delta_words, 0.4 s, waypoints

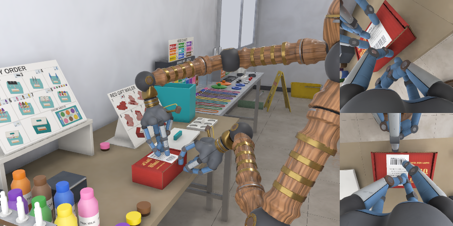R -18 506 1197, 28 95 -14, -92 23 -32, 0, tips 0 26 160, 32 5 190, -1 34 189, -43 7 188. L 64 574 1159, -68 65 35, 46 0 89, 0, tips 0 -35 114, 24 0 178, 1 8 139, -5 0 175. Base. Camera 1377, 0 29 96, 100 0 0

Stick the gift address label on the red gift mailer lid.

R right 32 down 7 near 16 tipnear 1 tipright 1t500503499i500500500m500497500r495492503 L left 1 down 1 tipaway 0t500500507i502500501m500507489r500500500 B500500500
